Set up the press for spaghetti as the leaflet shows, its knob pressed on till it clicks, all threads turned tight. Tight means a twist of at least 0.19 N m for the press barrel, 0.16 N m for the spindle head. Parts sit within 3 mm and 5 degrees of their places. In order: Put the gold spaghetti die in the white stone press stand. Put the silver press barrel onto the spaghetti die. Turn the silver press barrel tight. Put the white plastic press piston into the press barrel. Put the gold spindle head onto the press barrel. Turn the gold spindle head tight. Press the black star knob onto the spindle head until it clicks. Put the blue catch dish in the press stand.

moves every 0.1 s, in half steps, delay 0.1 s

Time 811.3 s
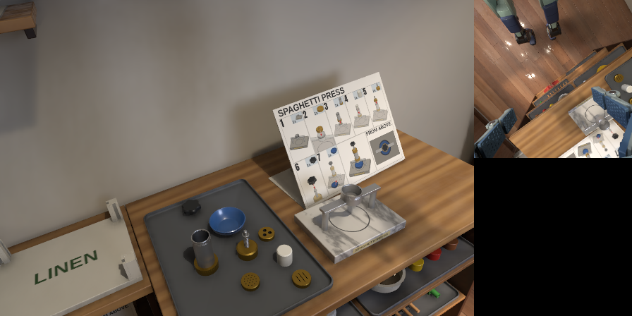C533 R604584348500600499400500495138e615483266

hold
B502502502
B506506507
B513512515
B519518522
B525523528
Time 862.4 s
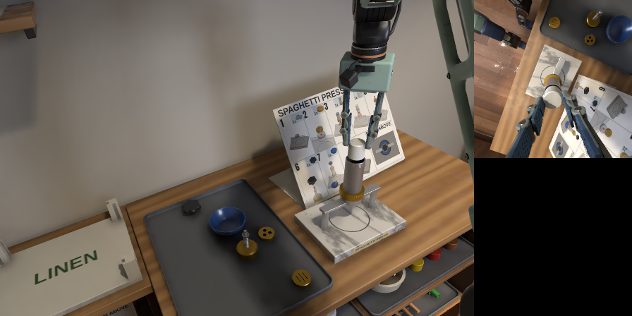C533 R560601410500600500410500544036e546494331

R500512500
R500512500
R500510500
R500512500
R500510500
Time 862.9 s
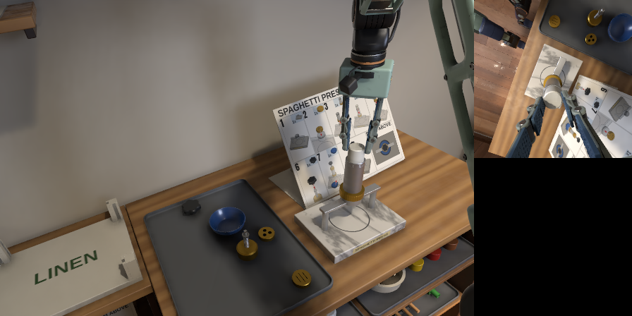C533 R560604410500600500410500544036e546495332

R500510500
R500510500
R500512500
R500512500
R500510500
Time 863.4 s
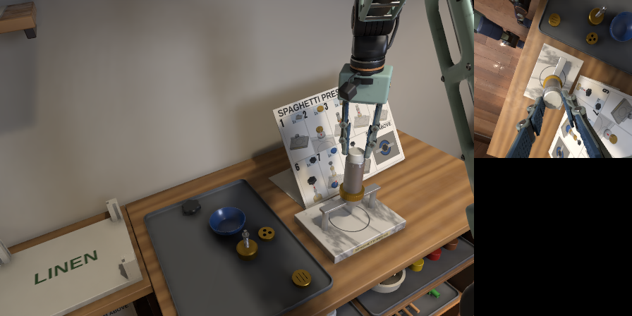C533 R560607410500600500410500544036e545496333

R500510500
R500512500500500500514
hold
R498502498
hold
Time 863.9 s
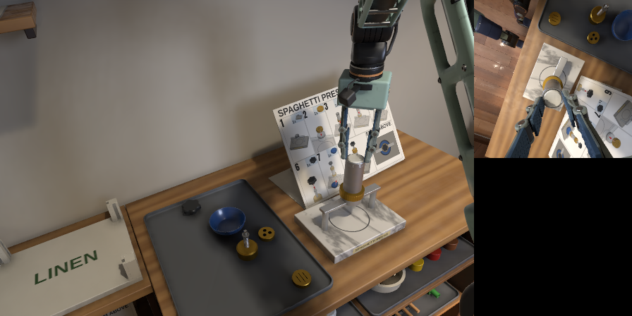C533 R560609410500600500410500544049e545496334

R500500500
hold
hold
R500482500500488500500
R498464500500476500500
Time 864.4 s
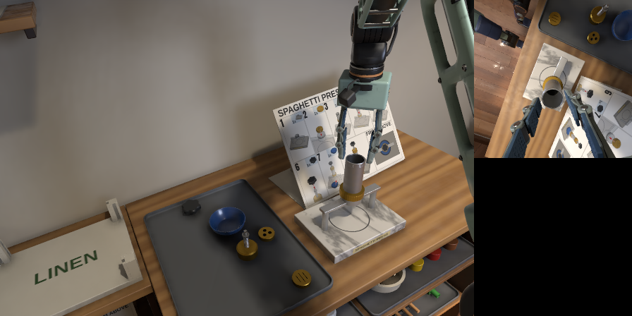C533 R560608410500600500409500541050e546496334

R492460498500458500500
R480468495500442500500
R466484492500434500500
R456502490500434500503e492496492
R452514489498434498500e488498495
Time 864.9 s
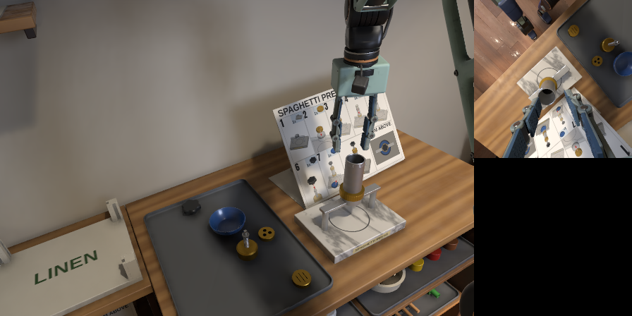C533 R553602408499600500400499490052e547493329

R452520489500436498503
R452522489500434500500
R454520490500434500500
R453522487500434500500
R455522488500436500503
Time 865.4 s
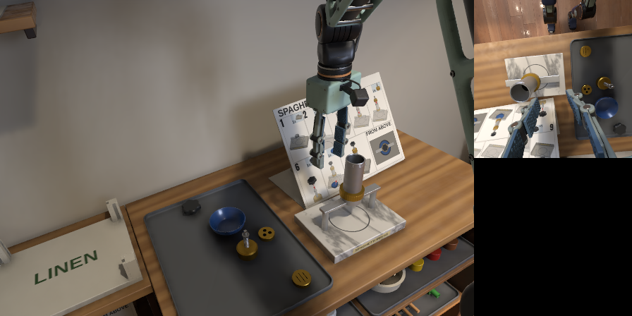C533 R542607406500600500421500439055e546493329

R454522490500434500500
R454524490500434500500
R454524490500434500500
R454522490500434500504
R454520490500436500500
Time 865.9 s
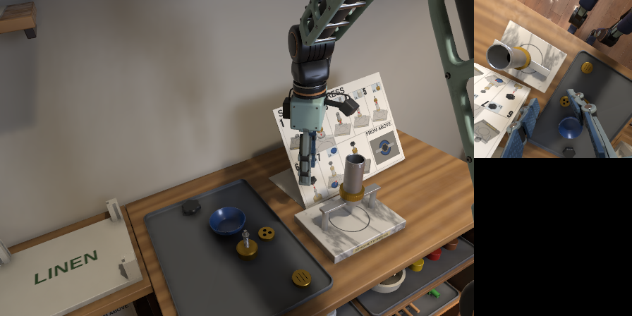C533 R528614402500600500478500403062e545494331

R454522490500436500500
R454524490500436500500
R454524490500434500504
R454522490500434500500
R454522490500436500500
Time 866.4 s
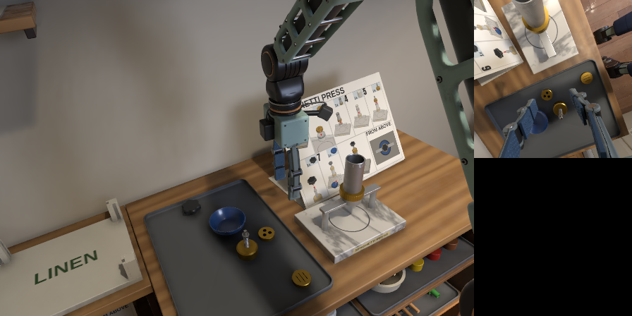C533 R517620399500600500533500406066e543496333

R454522490500434500500
R454522490500434500504
R454524490500434500500
R456526490500436500500
R456530490500434500500
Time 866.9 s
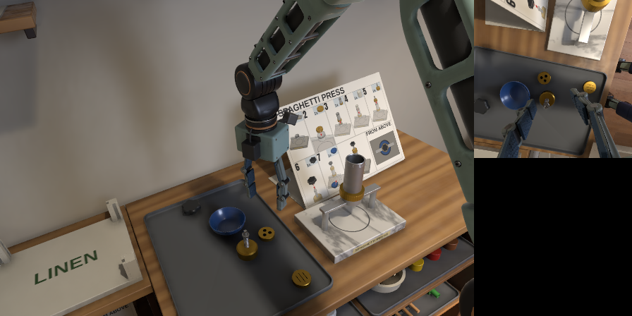C533 R505626396500600500582500443070e541500338

R458530490502438500500
R458538490500454502500e479522517
R458546490500474502503e471526520
R466552492500488500503
R482548495
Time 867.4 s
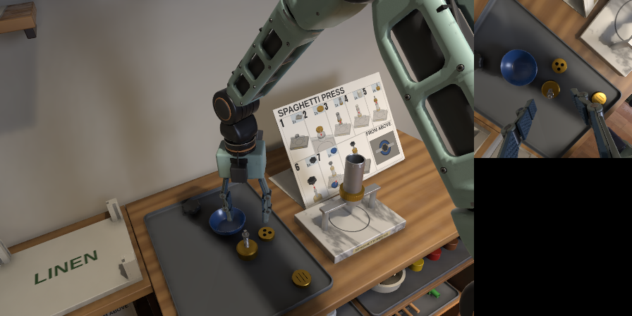C533 R493638393500600500598500482073e535507345

R494530498
R498510500
hold
hold
hold
hold
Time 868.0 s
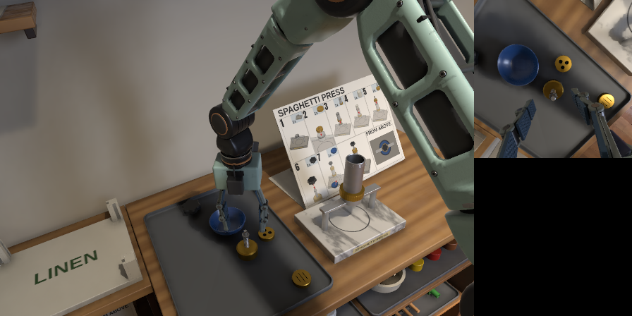C533 R492642393500600500598500482073e534509346

R500516498
R498536496502500500497
R498556496
R498564498
R500562500500500502500
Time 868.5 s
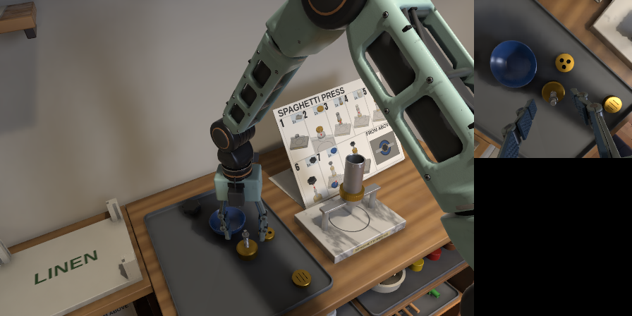C533 R492652392500600500598500482070e530515350

R500552500
R500536502
R500524500
R500510500
hold
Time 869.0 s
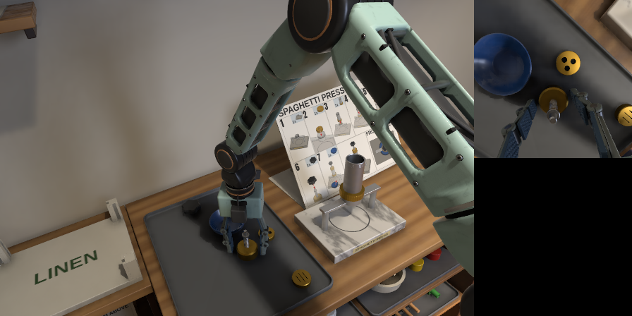C533 R492661392499600500598501482070e529520354

R500500500
R500500500500500500474
hold
hold
hold
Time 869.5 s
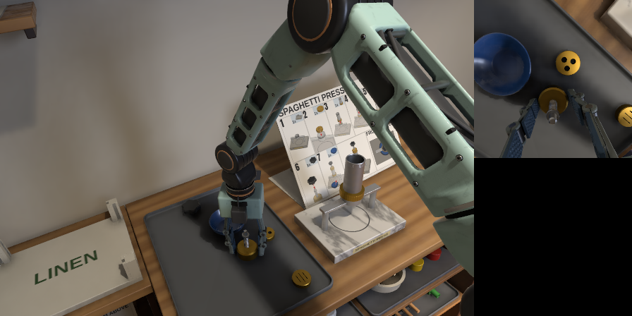C533 R492661392499600500598501482054e529520354

hold
hold
hold
hold
R500482500
R500462500500502500500
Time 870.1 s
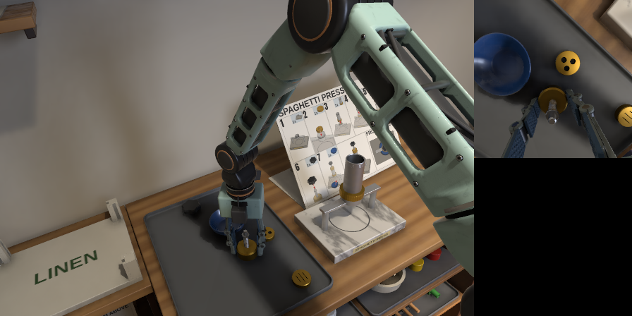C533 R492661392499600500598501482053e529520354

R502436500500506500500
R506420500500510500500
R526410507500514500500
R545410512498514498500
R563418515498514500500
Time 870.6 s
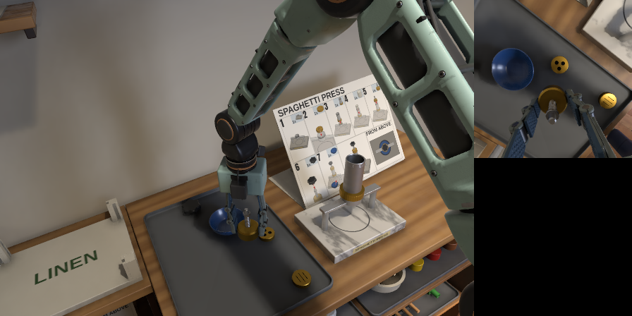C533 R496642393499600501597501474053e534509347

R573426518498516500500e544458464
R579432520500516500500
R581434520500514498500
R585434521498514498500
R581436520498514498500
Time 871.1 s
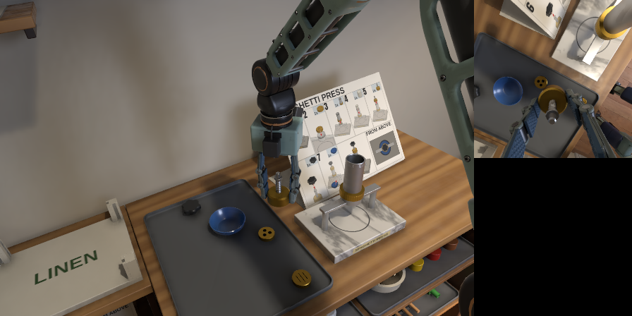C533 R518621399499600500592501460053e549497336

R583434522500514498500
R581436520500516498500
R583434520500516500500
R581436520500514500500
R583438520500514500500
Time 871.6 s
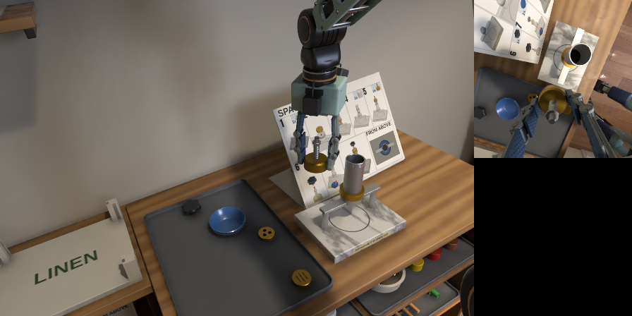C533 R540603405500600500585501448053e558492329

R585446521500514498500
R581480520500510498500
R571514520500508498500
R545536512
R516538505
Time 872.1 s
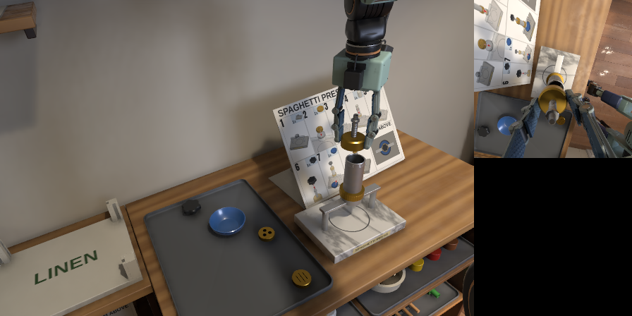C533 R559600410500600500580500440053e562492329

R500524500
R498508498500500500500
hold
hold
R500500500
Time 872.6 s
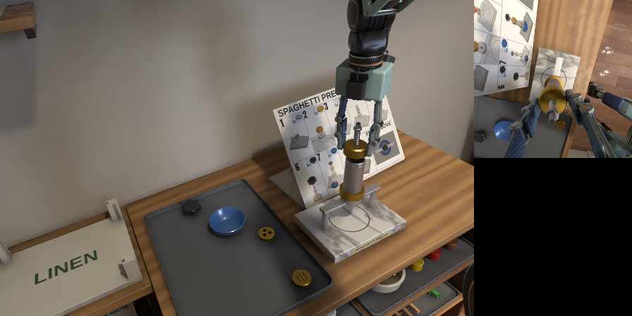C533 R559604410500600500580500440053e563493332

R502504500
R502508498498500502500
R502508498
R502508498498500504500
R502510498
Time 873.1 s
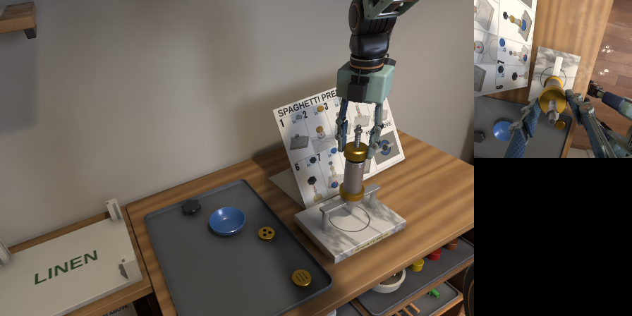C533 R560606410499600499580500440053e564494333

R500510500
R498510500
R500510500
R500510500
R500510500
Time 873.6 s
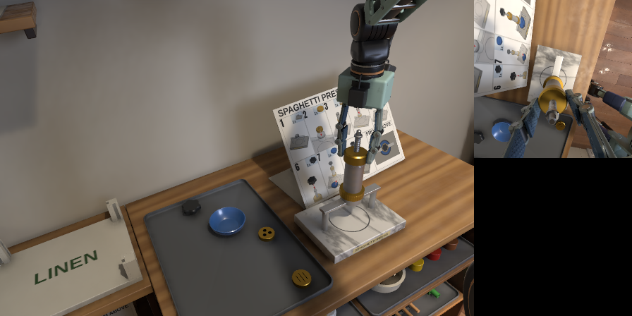C533 R560609410498600498580501440053e564495334

R500510500
R500508500
hold
R500500500
hold
hold
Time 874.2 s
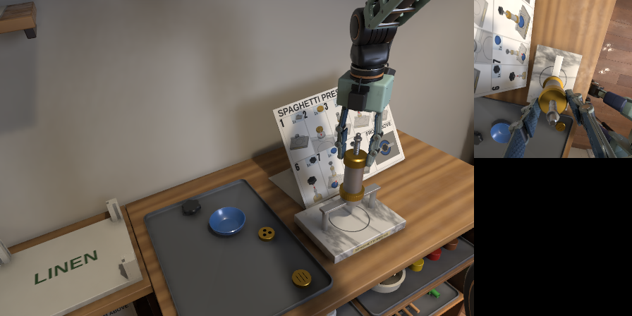C533 R560611410498600498580501440053e564495335

hold
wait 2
R500500500500542500500
R500500500498586498500
R500500500498604498500
R500500500498602498500
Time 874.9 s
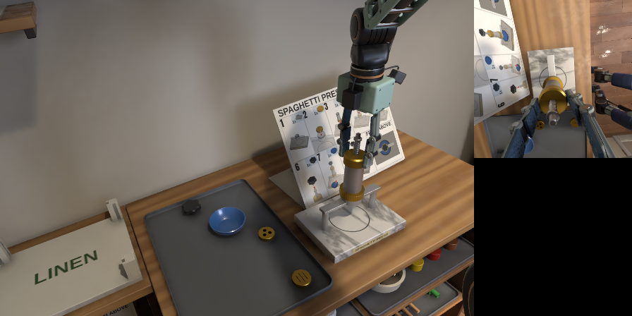C533 R560611410498600499550500413053e563495335

R500500500498604498500
R500500500496602500500
R500500500496604500500
R500500498496602500500
R500500498496604498500
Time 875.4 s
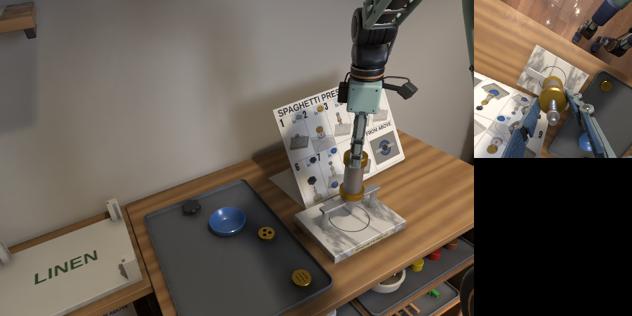C533 R560611410498600499447498415053e556495335

R500500498496602500500
R500500498496604500500
R500500498498604500500
R500500498498604500500e472506505
R500500498498604500500
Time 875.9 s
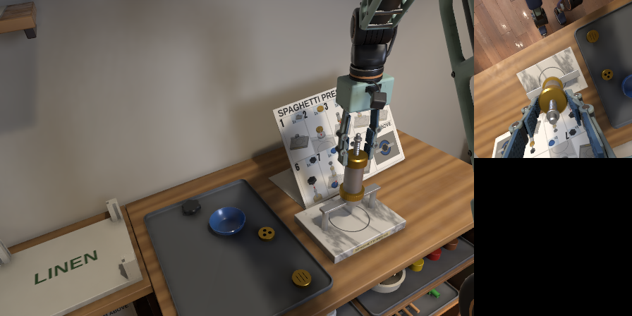C533 R560611410499600499401499486053e551496335

R498500498498604500500
R498500498498606500500
R498500498498606500500
R498502498498602500500
R498502498498602500500
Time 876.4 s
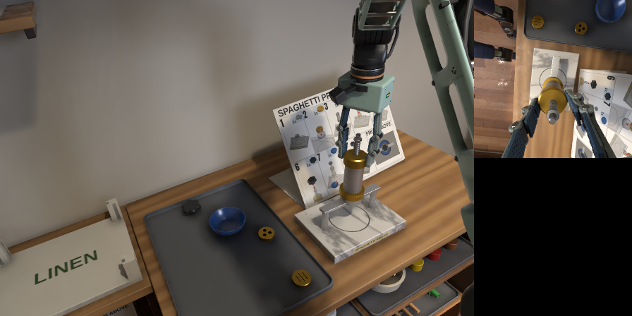C533 R560611410498600499440500580053e542498336

R496502498498604500500
R496502498496602498500e462516506
R496502498496602498500
R496502498496604500500
R496502498496604500500
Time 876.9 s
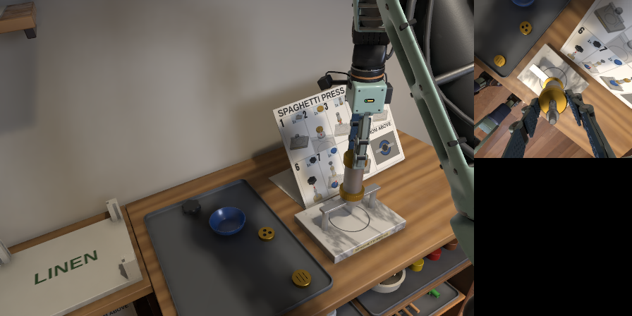C533 R560611410499600499524501597053e535500336

R496502498496604500500
R496502498496596500500
R496502498496558500500
R496502498498520502500
R498502498498504502500
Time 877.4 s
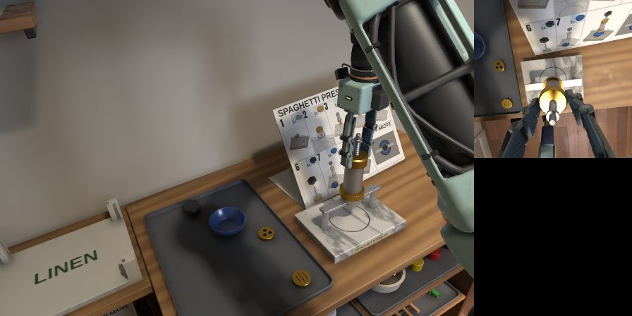C533 R560611410499600499584501555053e528504337

R498502498498500502500
hold
R500498500500500500500
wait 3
R500500500500500500512
hold
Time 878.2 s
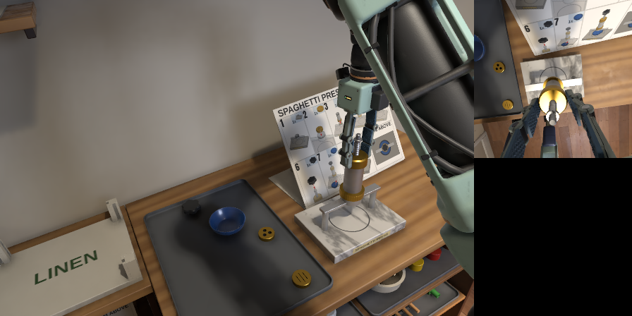C533 R560611410499600499585501553053e528504337

hold
hold
R500500500500496500500
R498502500498460502500
R498504498500416502500
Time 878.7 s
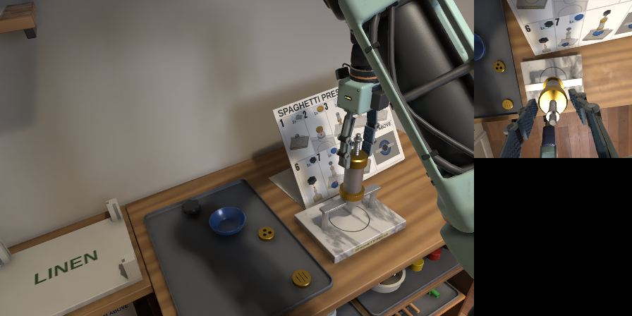C533 R560611410499600498578502563065e529504338

R500502500502392502500
R500498498502388502500
R500498500502390500500
R500500500500390500500
R500500500500388502500
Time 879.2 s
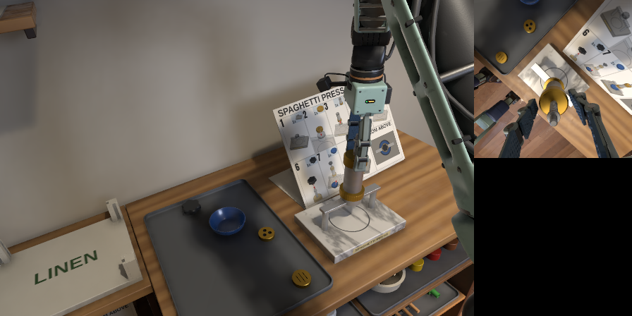C533 R560611410499600498487502599065e538500336

R502500502502388502500
R500500502502388502500
R500500498502390502500
R500498500502392502500
R500498500502390500500
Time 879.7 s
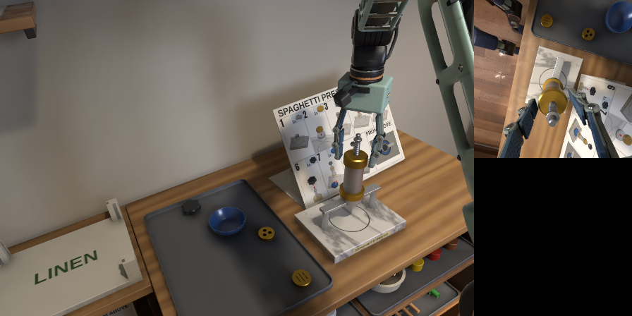C533 R560611410498600498412499547065e546497336

R500500500500390500500
R500500500500388502500
R500500500502390502500
R500500500502390502500
R500500500502388500500
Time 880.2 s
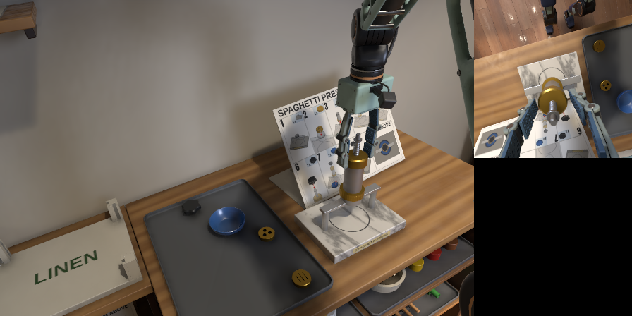C533 R560611410498600498421497439065e554496335

R502500502502390500500e516500501
R500500500500388500500
R498500500500388502500
R502500500502390502500
R502500500502392502500
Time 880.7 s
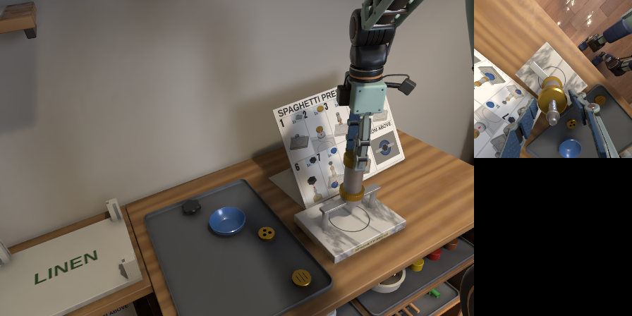C533 R560611410498600498513498401065e560496335

R500500500502428500500
R500500500500470500500
hold
R500500500500500500479
hold
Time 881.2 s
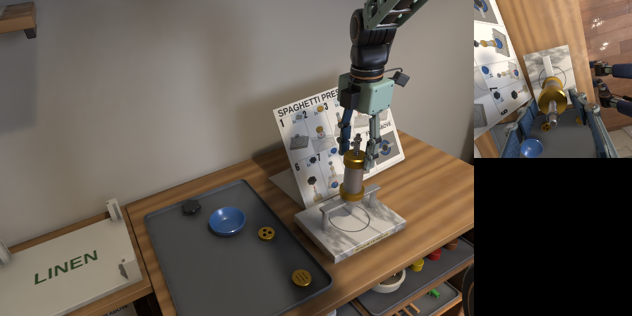C533 R560611410498600498545499411064e562496335

hold
hold
hold
hold
R500500500500504500500
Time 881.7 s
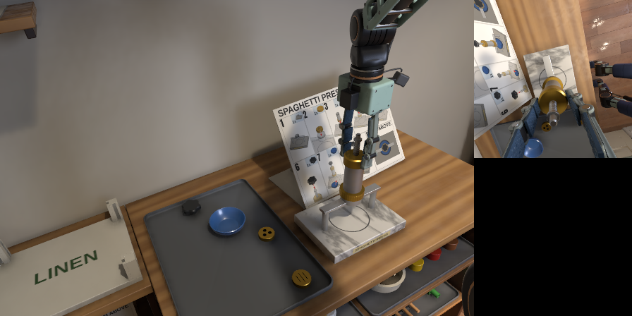C533 R560611410498600498545499411053e562496335

R500500500500538500500
R500500500498582500500
R500500500498604498500
R500500500498610498500
R500500500498610500500
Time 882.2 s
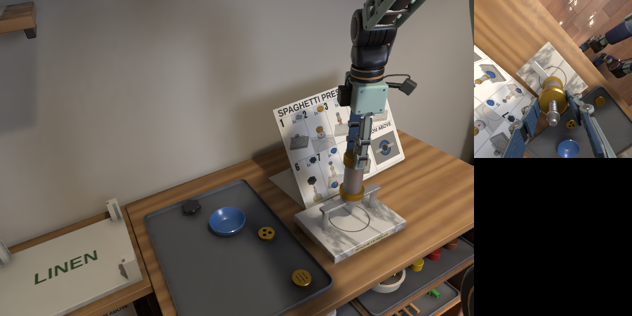C533 R560611410499600499486499401053e559496335

R500500498498612500500
R500500498496612500500
R500500498496610500500
R498500498496610500500
R498500498498610500500
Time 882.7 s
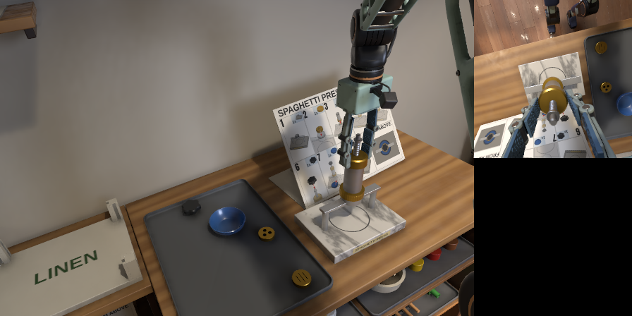C533 R560611410499600499407499464053e553496335

R498500498498610500500e470506504
R498500498498610500500
R498500498498612500500
R498500498498612500500
R498500498498612498500
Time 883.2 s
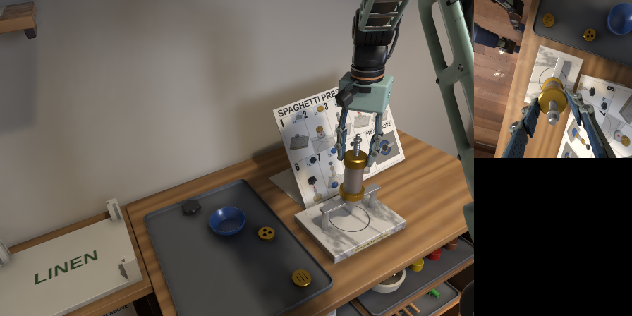C533 R560611410498600499422499562053e545497336

R498500498496610498500
R498500498496612498500
R498500498496610500500
R498502498496608500500e460518508
R498502498496610500500
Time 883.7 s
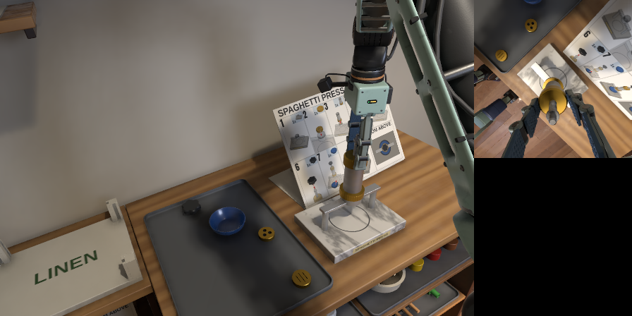C533 R560611410498600499514501599053e538500336

R496502498496612498500
R496502498496610500500
R498500498496574500500
R498500498496530502500
hold
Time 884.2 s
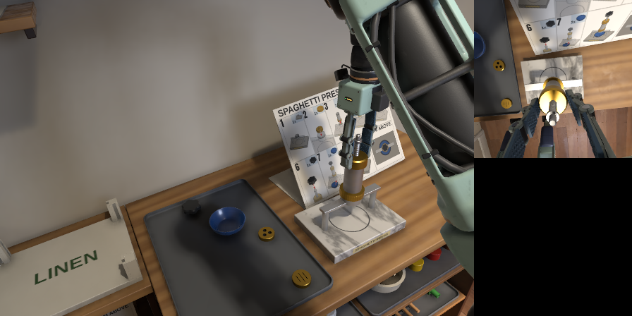C533 R560611410499600499584501555053e528504338

hold
R498500498500498502511
hold
hold
hold
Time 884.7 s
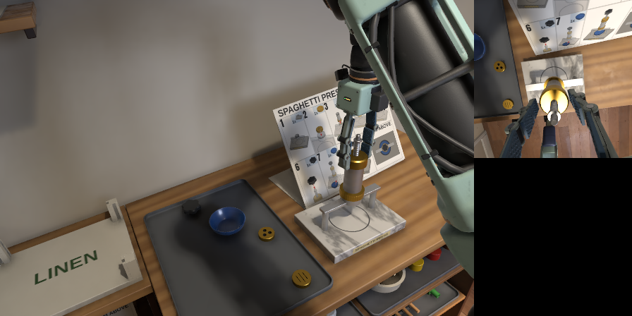C533 R560611410499600499584502554064e528504338

R500502500500482500500
R500502500500440500500
R500500500500404502500
R502498502500390502500
R502498500502390502500
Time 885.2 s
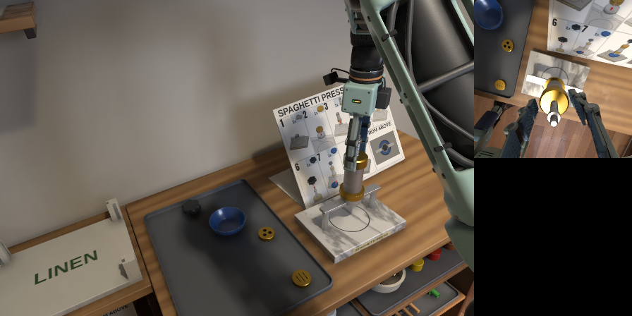C533 R560612410498600498547503588064e532502338

R500498500502390502500
R500500500502388502500
R500500502502388502500
R500500500502390502500
R500500500502392500500
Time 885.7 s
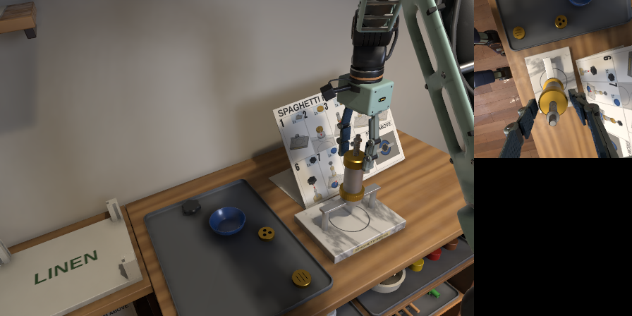C533 R560611410498600498447501585064e541499337

R500500500502390500500
R500498500502390502500
R502500500500390502500
R502500500500388500500
R500500500502388500500
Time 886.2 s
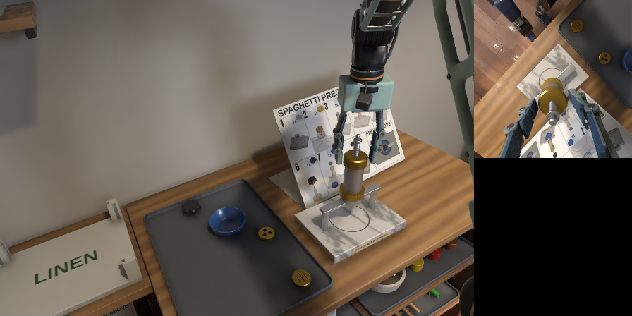C533 R560612410499600498400498497064e549497336

R500500500502390502500e518498497
R500500500502388502500
R500500500500390502500
R500500500500390500500
R500500500502388500500
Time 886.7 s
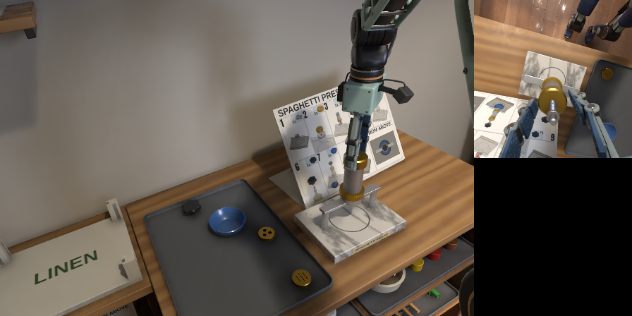C533 R560611410499600498462497408064e557496336

R500500500502388502500
R500500500502390502500
R500500500502406500500
R500500500500450500500
hold
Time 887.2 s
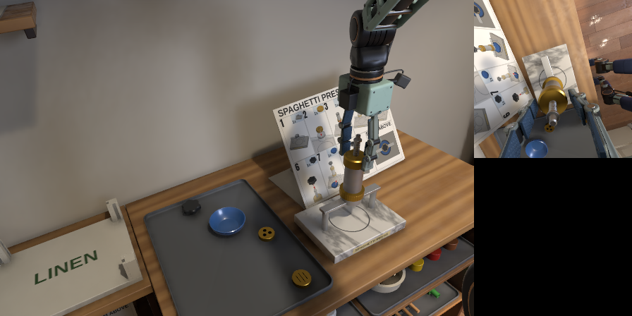C533 R560611410499600498543499410064e562496335

hold
R500500500500502500480
hold
hold
hold
